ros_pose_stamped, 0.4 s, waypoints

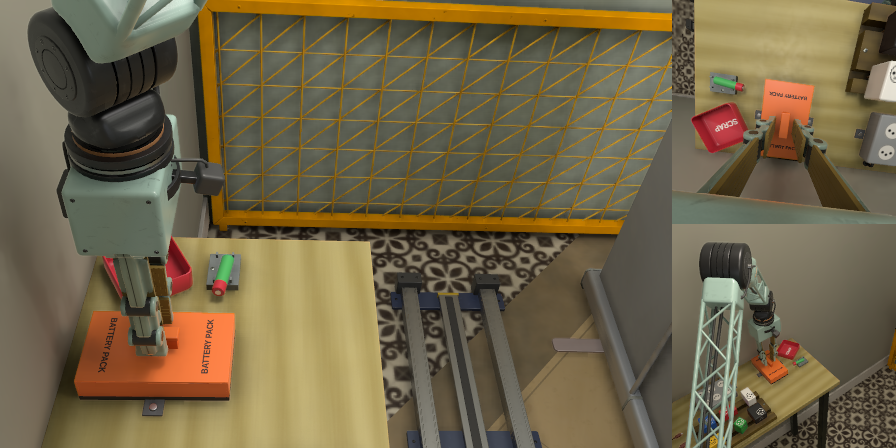R 616 -550 76, 0 0 -100, -1 100 0, 34. Camera 463 -42 711, -6 -73 -68, -100 2 6
pose: {position: {x: 0.6156, y: -0.5501, z: 0.0762}, orientation: {x: 0.007, y: -1.000, z: -0.001, w: 0.002}}
gripper: {position: 0.0339}

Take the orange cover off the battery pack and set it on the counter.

pose: {position: {x: 0.6159, y: -0.5502, z: 0.0658}, orientation: {x: 0.007, y: -1.000, z: 0.001, w: 0.000}}
gripper: {position: 0.0340}
